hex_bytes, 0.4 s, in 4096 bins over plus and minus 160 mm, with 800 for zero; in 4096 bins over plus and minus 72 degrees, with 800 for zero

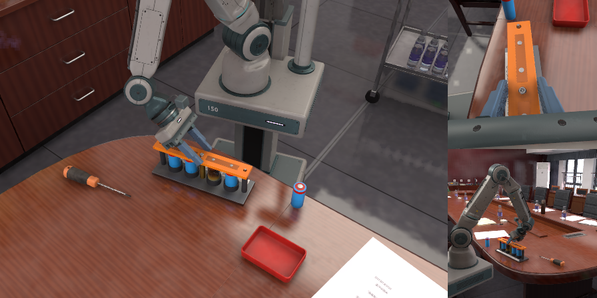R -54 819 800, 65 70 -29, -41 0 -91, 41. Camera 1682, 0 71 71, 100 0 0

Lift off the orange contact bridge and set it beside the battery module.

8517FE7B0800800800B71
